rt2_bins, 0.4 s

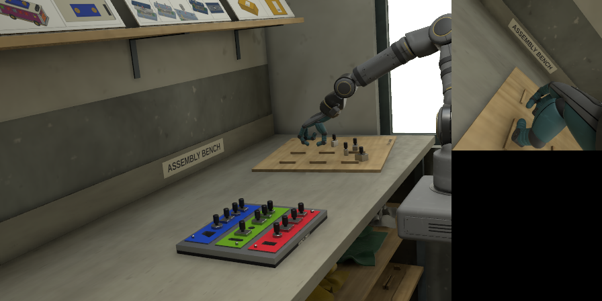R 505 -135 70, 4 1 -100, 100 -1 4, 13, tips 14 21 91, 14 58 92, 5 36 62. Base. Camera -134 1381 433, 52 -83 -21, -85 -51 -10

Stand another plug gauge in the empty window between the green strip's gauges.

0 97 61 128 129 129 130 212 128 128 128 128 128 128 128 128 128 128 128 128
